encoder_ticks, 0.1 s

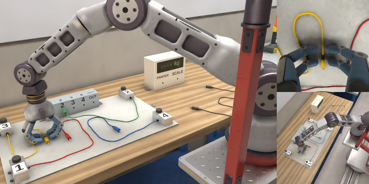R joints -47 54 72 0 54 137, 745 506 887, -1 0 -100, 0 -100 0, 22, tips 18 -19 130, 18 19 130, -18 20 130, -18 -19 130. Torso joints 434. Camera -97 641 1398, 78 -49 -40, -54 -84 -3
1516,2668,2863,2052,2667,3601,22,18,-19,130,18,19,130,-18,20,130,-18,-19,130,434

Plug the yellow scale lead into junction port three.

1516,2671,2867,2052,2660,3602,23,18,-19,130,18,19,131,-18,20,130,-18,-19,130,434
